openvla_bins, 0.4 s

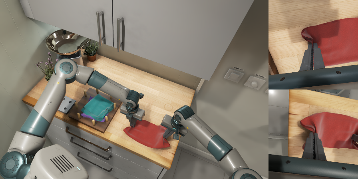R 175 253 1106, -19 54 82, -89 -44 9, 2. L -7 210 1199, 2 63 78, 90 33 -29, 4. Base. Camera 1092, 6 -61 -79

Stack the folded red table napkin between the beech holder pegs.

128 128 128 128 128 128 0 128 120 117 129 125 129 9 128 128 128
